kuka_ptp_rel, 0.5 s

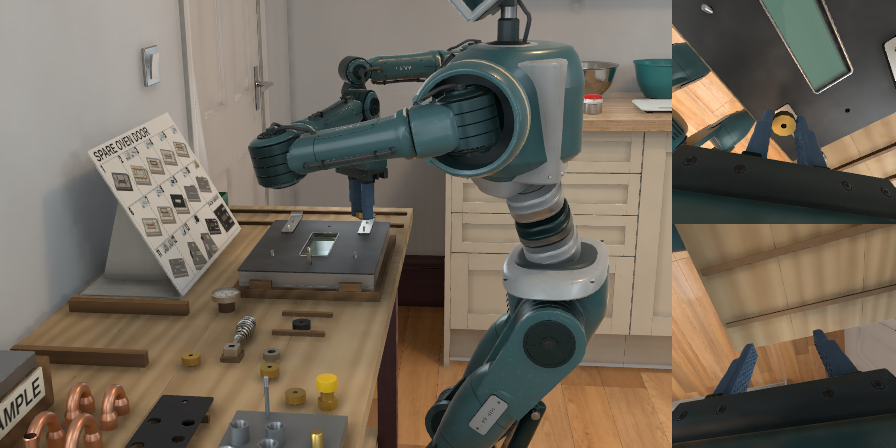R joints 95 68 -95 109 -89 89 -61, 426 -333 126, 1 0 -100, 98 20 1, 70. L joints 77 11 -83 115 81 -99 156, 308 -23 96, -1 1 -100, 81 -58 -1, 27. Torso joints 391. Base. Camera -225 1559 558, 33 -90 -28, -94 -34 -2

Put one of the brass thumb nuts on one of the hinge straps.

R: PTP_REL {A1 -0.09, A2 0.08, A3 -0.04, A4 -0.06, A5 -0.03, A6 -0.13, A7 -0.14}
L: PTP_REL {A1 -0.84, A2 -1.52, A3 -0.75, A4 -1.57, A5 -1.31, A6 0.33, A7 -0.20}
L: GRIP(16.3)
